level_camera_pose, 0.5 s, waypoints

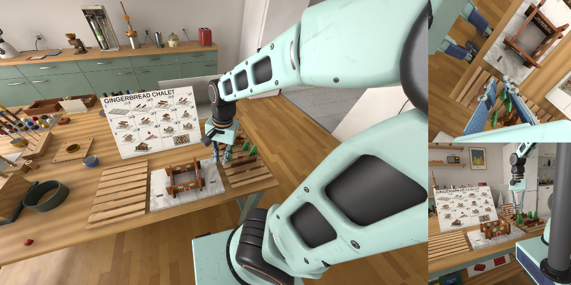R 25 451 349, 0 100 0, -93 0 36, 20. Base. Camera 1387, 0 72 70, 100 0 0
R506613337500600500407500536020 B500500500

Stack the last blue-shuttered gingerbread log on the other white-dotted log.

R527619341500600500442500582020
